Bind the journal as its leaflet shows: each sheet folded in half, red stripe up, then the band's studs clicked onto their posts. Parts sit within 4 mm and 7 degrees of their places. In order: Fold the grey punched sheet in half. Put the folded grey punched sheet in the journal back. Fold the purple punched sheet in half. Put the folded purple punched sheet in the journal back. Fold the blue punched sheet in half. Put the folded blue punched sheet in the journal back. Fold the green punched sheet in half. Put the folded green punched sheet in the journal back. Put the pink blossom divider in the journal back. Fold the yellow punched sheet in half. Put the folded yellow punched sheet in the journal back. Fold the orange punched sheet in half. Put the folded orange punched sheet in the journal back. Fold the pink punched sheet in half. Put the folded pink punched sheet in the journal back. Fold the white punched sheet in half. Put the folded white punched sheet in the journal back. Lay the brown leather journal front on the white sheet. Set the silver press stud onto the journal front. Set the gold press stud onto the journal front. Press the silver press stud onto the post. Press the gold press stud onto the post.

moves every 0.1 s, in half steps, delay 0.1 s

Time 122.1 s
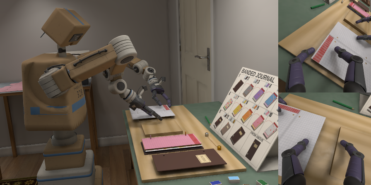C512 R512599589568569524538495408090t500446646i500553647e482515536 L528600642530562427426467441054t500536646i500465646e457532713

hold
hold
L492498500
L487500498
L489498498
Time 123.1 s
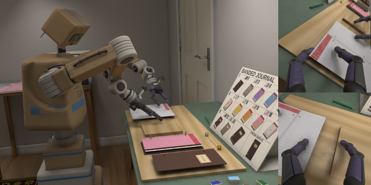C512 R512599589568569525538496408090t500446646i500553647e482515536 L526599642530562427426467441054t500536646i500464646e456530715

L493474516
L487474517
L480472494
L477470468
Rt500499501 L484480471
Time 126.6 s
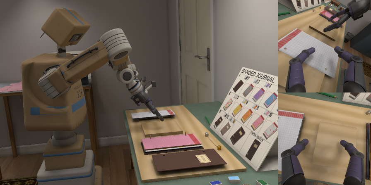C512 R514592576554584512523499403091t500446646i500553647e478507523 L501588615526547416419463455054t500536646i500465646e454530716

R482492595498510513500 L535472575509496504500
R483496591498508513500 L550488570511494504500
R483498591500508512500 L561496563511492504500
R483504589500510510500 L567506558513492504500
R484508583500508510500 L568512554513492504500
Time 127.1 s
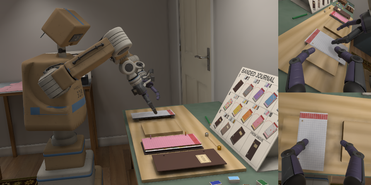C512 R509593604543590505513499401091t500446646i500553647e476508549 L517586635529556423423465446054t500536646i500465646e451525719

R490504551501504506500 L565524548511492504500
L556530538511494504500
R497498496 L535520522
L509506504504498499500
R498498498500500500500
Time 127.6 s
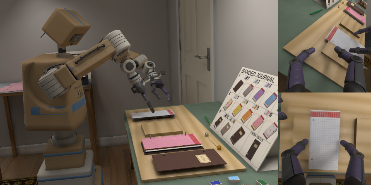C512 R508593608542591505512500401091t500446646i500553647e475510556 L527592643530562427426466442054t500536646i500465646e455527714

L498496498
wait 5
R497496496
hold
hold
hold
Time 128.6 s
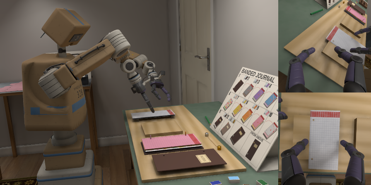C512 R508593608542591505511500401091t500446646i500553647e475510556 L527592643530562427426467441054t500536646i500465646e455527714

R499520496
R501538496
R501530496
R499514496
R498504498
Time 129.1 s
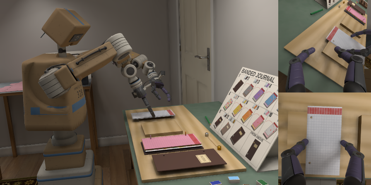C512 R509600608542591505511500401091t500446646i500553647e476514556 L527592643530562427426467441054t500536646i500465646e455527714

hold
Rt500501501
hold
Rt500506501i500495500
Rt500512500i500489500
Ri500489500
Ri500489500
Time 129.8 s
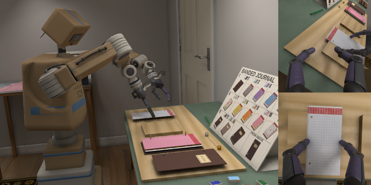C512 R509600608542591505511500401081t500450646i500548647e476514556 L527592643530562427426467441054t500536646i500465646e455527714

Rt500499500i500496500
Rt500503500i500491500
Rt500504500i500489500
Rt500505500
hold
R498496498
R498492498
R498482498e494488501
R499474496
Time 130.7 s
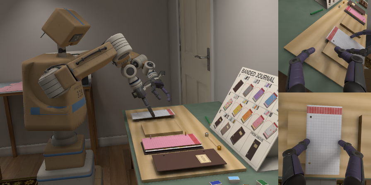C512 R509598608542591505511500401081t500450646i500547647e476512556 L527592643530562427426467441054t500536646i500465646e455527714

R498466490
R500462480
R508470445e497466456
R512484414e504468428
R513492400500502500500e509482413
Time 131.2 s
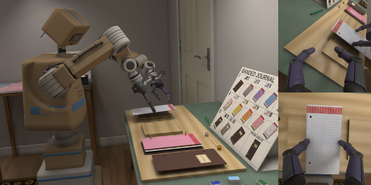C512 R510591597542591505512500401081t500450646i500547647e475504546 L527592643530562427426467441054t500536646i500465646e455527714

R512496396
R512496396
R513498400
R512498398
R512498396
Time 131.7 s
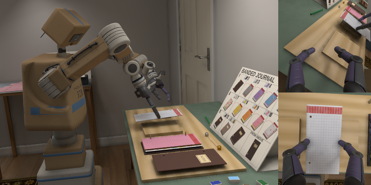C512 R514591570542591505511500401081t500450646i500547647e475504519 L527592643530562427426467441054t500536646i500465646e455527715

R513498400
R513500400
R513500400
R514500397
R513500400
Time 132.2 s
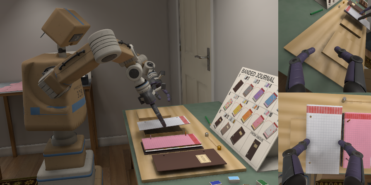C512 R519591542542591505511500401081t500450646i500547647e468510493 L527592643530562427426467441054t500536646i500465646e455527715

R513500400
R513500400
R512502406
R507504433
R503502465
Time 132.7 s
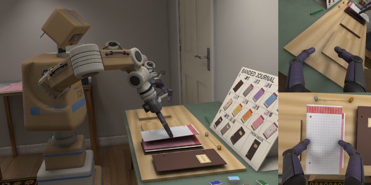C512 R522593517542591505511500401081t500450646i500547647e457518476 L527592642530562427426467441054t500536646i500465646e455527715

R500498488
hold
hold
hold
hold
R498496502
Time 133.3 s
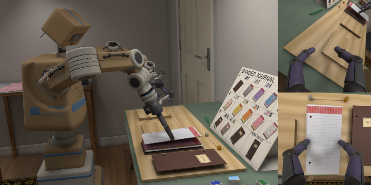C512 R522593516542591504511500401081t500450646i500547647e456519475 L527592642530562427426467441054t500536646i500465646e455527714

R499496504
hold
hold
hold
R498498500499498504500e508490511
R498500498498498509500
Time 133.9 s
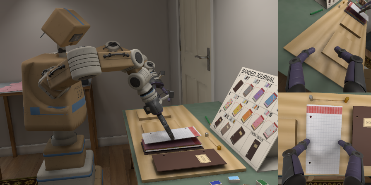C512 R522593516542591504511500401081t500450646i500547647e457518476 L527592642530562427426467441054t500536646i500465646e455527714

R498504500
R496508501
R498510500
R498514500
R498516500e510520500
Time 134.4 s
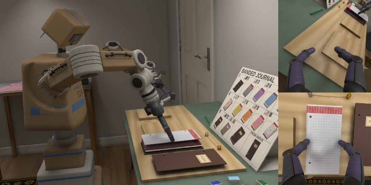C512 R522595516538592504512499401081t500450646i500547647e458518477 L527592642530562427426467441054t500536646i500465646e455527714

R496514501e510522500
R496508501
R498500500
hold
hold
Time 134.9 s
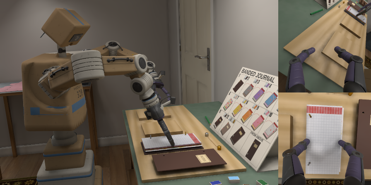C512 R522598516538592504512499401081t500450646i500547647e459521476 L527592642530562427426467441054t500536646i500465646e455527715

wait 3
Rt500504500i500493500
Rt500498500i500501500
Rt500490500i500510500
Rt500489500i500514500
Rt500488500
Rt500494499
Rt500499500
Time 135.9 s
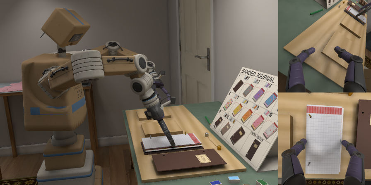C512 R522598516538592504512499401107t500437646i500560647e459521476 L527592642530562427426467441054t500536646i500465646e455527714

Rt500502500
hold
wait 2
R498494500
R498490500
R498484500
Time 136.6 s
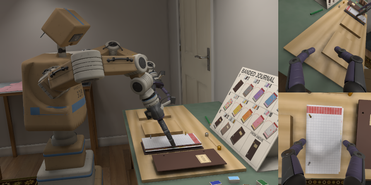C512 R522597516539592504512499401106t500438646i500561647e458521476 L527592642530562427426467441054t500536646i500465646e455527715

R501476484
R509464451
R516464426502500498500
R517476413
R519488409500500498500
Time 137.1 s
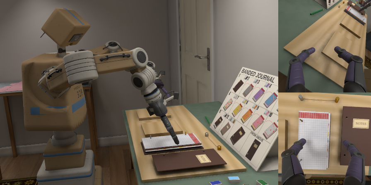C512 R526591499539592505512500401106t500438646i500561647e452522471 L527592642530562427426467441054t500536646i500465646e455527715

R521494408499500496500
R519502409
R517510411499502496500e495508495
R513510432
R506502470
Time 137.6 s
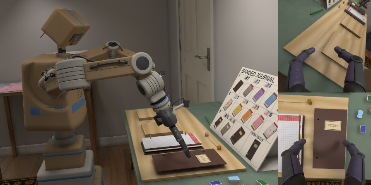C512 R531593478541591506512501401106t500438646i500561647e449526468 L527592642530562427426467441054t500536646i500465646e455527715

R501498496498500498500
hold
hold
R496496501
hold
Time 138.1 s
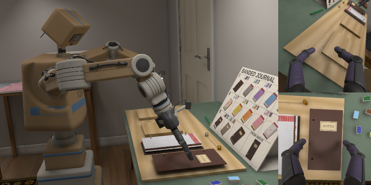C512 R532593477542591505512500401106t500438646i500561647e448526468 L527592642530562427426467441054t500536646i500465646e455527715

hold
hold
R500518500
R504536497
R502530498
R498514500
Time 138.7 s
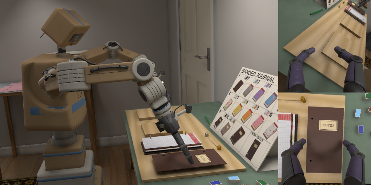C512 R532598476541591505511500401106t500438646i500561647e449528468 L527592642530562427426467441054t500536646i500465646e455527714

R496502503
hold
hold
Rt500505500i500495500 Lt500494500i500506500
R496498503500502500500t500511500i500489500 Lt500499500i500502500
Rt500511500i500489500 Lt500495499i500507499
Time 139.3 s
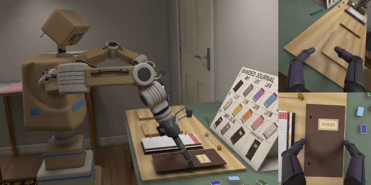C512 R532599476542591505511500401103t500440646i500560647e449528468 L527592642530562427426467441049t500533646i500467646e455527714

Rt500509500i500488500 Lt500495500i500505500
R498496500t500497500i500497500 Lt500495500
Rt500500501i500492501 Lt500496501i500504501
Rt500503501i500488501 Li500501500
Lt500496499i500505499
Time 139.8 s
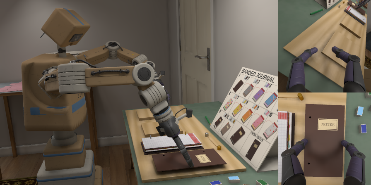C512 R532599476542591505511500401094t500443646i500554647e449528468 L527592642530562427426467441037t500528646i500473647e455527714

Lt500497500i500502500
Lt500496499i500505499
Lt500501500i500499500
Lt500501500i500500501
Li500499501
R498494502
R498490502
R498480500 Lt500499500
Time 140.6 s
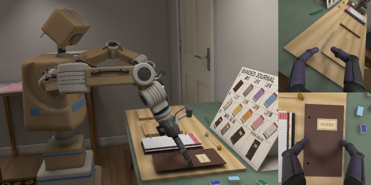C512 R532599477542591504511500401094t500443646i500553647e449528468 L527592642530562427426467441032t500525646i500476647e455527714

R496472503
R496464509
R494460520
R489468545
R481480569 L500496500502498500500
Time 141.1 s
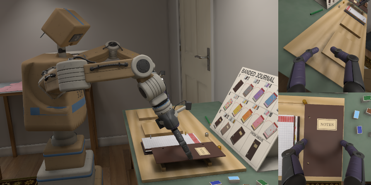C512 R531591481542591505511500401094t500442646i500553647e449525468 L527592642530562427426467441031t500524646i500476647e455527715

R477490582 L518490486512492498500
R477496582 L535484473522486498500
R477500582e517484515 L546488464528484498500
R478502582e522480520 L550494464528482497500
R477502582 L550498464528482497500
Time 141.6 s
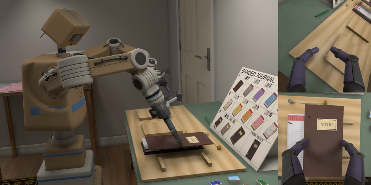C512 R526591501542591504510499401094t500442646i500553647e452522471 L536590636537572442432478430031t500524646i500476647e462520700

R479504578 L548502464530482496500
R483504558 L548508464530482496500
R490502533 L541512469528482497500
R495498515 L523508481518488497500
hold
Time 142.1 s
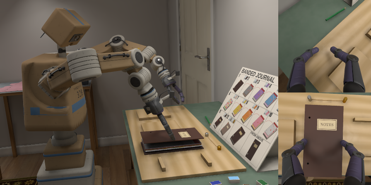C512 R523593516542591504510500401094t500442646i500553647e457520475 L549593628546583468444499417031t500524646i500476647e468519676

L498498502
R496496503
hold
hold
hold
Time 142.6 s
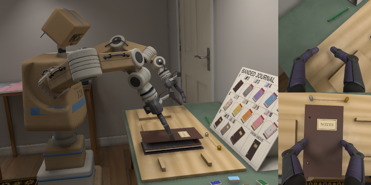C512 R522593516542591505511500401094t500442646i500553647e456520475 L550593628547583469444500417031t500524646i500476647e468519676

L497498505
hold
L497496505
hold
hold
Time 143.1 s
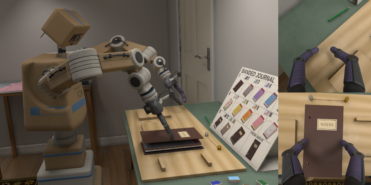C512 R522593516542591505511500401094t500442646i500553647e456520475 L550593628547583469444500417031t500524646i500476647e468519676

L496498501
R498496498500500498500
R497496495499498496500
R497498495499498496500
hold
R498502502
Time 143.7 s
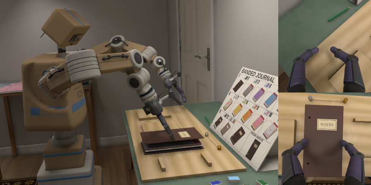C512 R522593515544590505512500401094t500442646i500553647e455521474 L550593628547583469444500417031t500524646i500476647e468519676

R498504502
R498508500
R496512501
R496512503
R496510503
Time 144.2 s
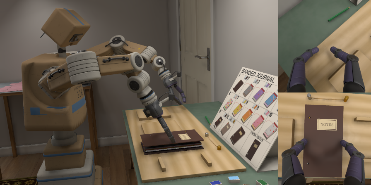C512 R523596515543590505511499401094t500442646i500553647e456522474 L550593628547583469444500417031t500524646i500476647e468519676

R498506502
R498502500
hold
hold
hold
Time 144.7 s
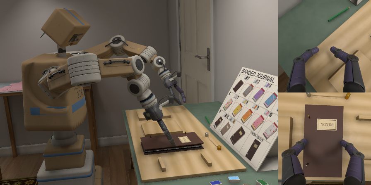C512 R523598515543590505512500401094t500442646i500553647e456523474 L550593628547583469444500417031t500524646i500476647e468519676

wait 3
Ri500493501
Rt500502500i500498500
Rt500499500i500503500
Ri500505500
Rt500498500i500506500
hold
Ri500502500
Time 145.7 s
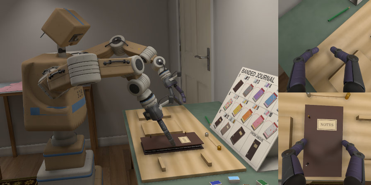C512 R523598515544590505512500401101t500441646i500559647e456523474 L550593628547583469444500417031t500524646i500476647e468519676

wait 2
R498494502
R498490502
R496484503
R496468503
R498446500
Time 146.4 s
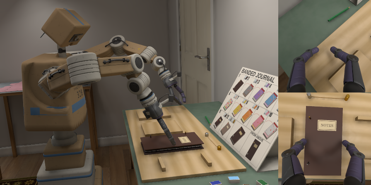C512 R522594515544590505512500401102t500441646i500559647e455522474 L550593628547583469444500417031t500524646i500476647e468519676

R498446500
R496470503
hold
hold
R498496500
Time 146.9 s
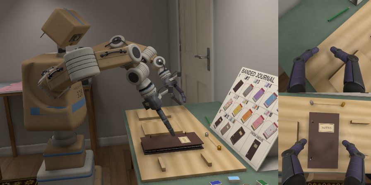C512 R522588515543590505512500401102t500441646i500559647e455519474 L550593628547583469444500417031t500524646i500476647e468519676

B501495500
B501486501
B500476501
B500467501
B501459501
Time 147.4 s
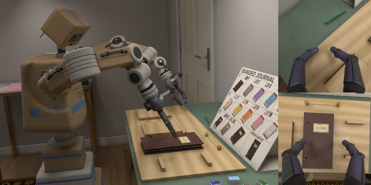C512 R524587506543590505512499401102t500441646i500559647e456519465 L551593619547583469444500417031t500524646i500476647e469519667

B501450501
B501444501
B501438501
B501435501
B501432501
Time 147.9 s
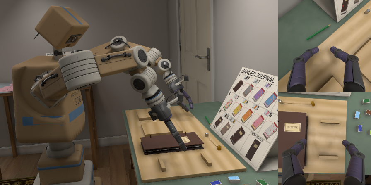C512 R528588475543590505512499401102t500441646i500559647e461519434 L555593589547583469445500417031t500524646i500476647e473519636

B501432501
B501433501
B501435502
B501438502
B500443501
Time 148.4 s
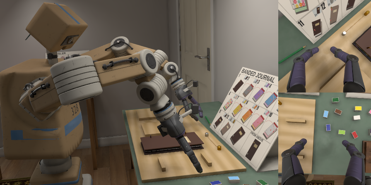C512 R534588437543590505513500401102t500441646i500559647e466519399 L560593551547583470445500416031t500524646i500476647e477519601

B500452501
R497494507500500498500 B501459501
B501467500
B500477500
B500486500
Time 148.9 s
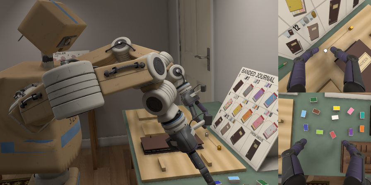C512 R537588420544590506513500401102t500441646i500559647e469519379 L562593533547583470446500416031t500524646i500476647e480519581

hold
hold
hold
hold
hold
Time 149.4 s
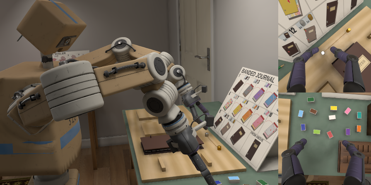C512 R537587419544590505513500401102t500441646i500559647e469519377 L562593532547583470445500416031t500524646i500476647e480519579

hold
hold
R508486535501498496500t500504500i500498500 L496510513
R520478567501496494500t500513500i500489500 L494522521
R526482587501496492500 L495518517
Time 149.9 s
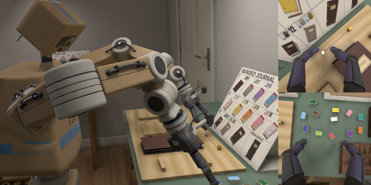C512 R540585428547588506515500401088t500448647i500553647e473517381 L562597535547583470446500416031t500524646i500476647e480520581

R526492587502496491500i500489500 L498504509
R528496586502494491500t500503500i500489500
R526500585502494491500t500502500i500489500
R526502589502494491500t500504500i500489500e543492567
R526502587502494491500t500507500i500488500
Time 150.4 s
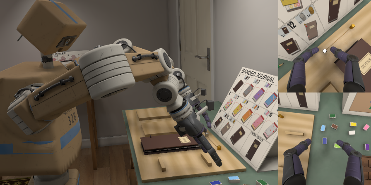C512 R548586451552585510519500402065t500456646i500538647e485513397 L562597535547583470446500416031t500524646i500476647e480520581

R528504586502496491500t500508500i500488500
R528506586502496491500t500511500i500488500
R526508585502494489500t500512499i500494499 L496498501
R526508587502494489500t500512499i500495499
R526510585502496491500t500503499i500494498
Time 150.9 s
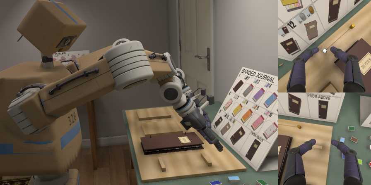C512 R556588475558580514524500403036t500472646i500525646e494515417 L562597535547583470446500416031t500524646i500476647e480520582

R528512584502494491500t500503499i500489498
R528516584502494489500t500501500i500499500
R525518583502494489500t500505500i500497500
R524528577502496491500t500499501i500504501
R522534565502496491500t500502501i500504501
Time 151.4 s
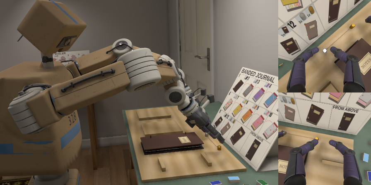C512 R563594496562576518528500404028t500475646i500520646e498522437 L562597535547583470446500416031t500524646i500476647e480520582

R513522540
Rt500502500
hold
hold
R498498498
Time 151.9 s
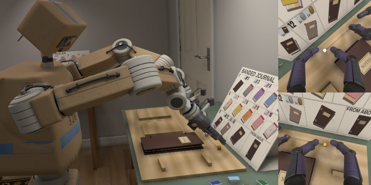C512 R565597501564575519529500404031t500476646i500524647e499525441 L562597535547583470446500416031t500524646i500476647e480520582

hold
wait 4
R497496494 L497496496
hold
hold
R498498498
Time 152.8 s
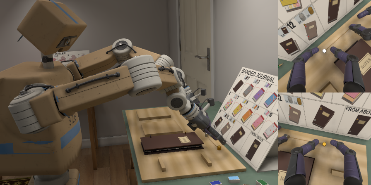C512 R565597500564574519529500404031t500476646i500524647e499525440 L562597535547583470446500416031t500524646i500476647e480520581

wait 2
R496512499 L496512501
R494528499 L494528503
R496528499 L496530503
R496520499 L496522501
R498510498 L496508499
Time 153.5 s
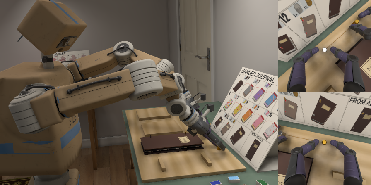C512 R565603500564574519529500404031t500476646i500524647e500528441 L561603535547583470446500416031t500524646i500476647e481523582

hold
L498500500
hold
Rt500503500i500497500 Lt500497500i500503500
Rt500505500i500495500 Lt500496500i500505500
Lt500496500
R498500498t500505500i500495500 Lt500496500i500505500
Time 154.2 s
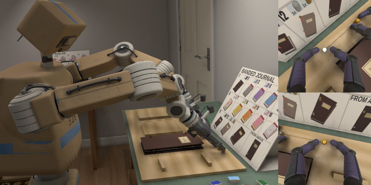C512 R565603500564574520529500404027t500477646i500522647e500529441 L561603535547583470446500416027t500521646i500478647e481524582

Rt500506500i500495500 Lt500496500i500505500
Ri500495500 Lt500496500i500506500
Rt500507499i500495500 Lt500496500
Rt500507499i500495500 Lt500496500i500507499
Rt500507499i500495500 Lt500496500i500507499
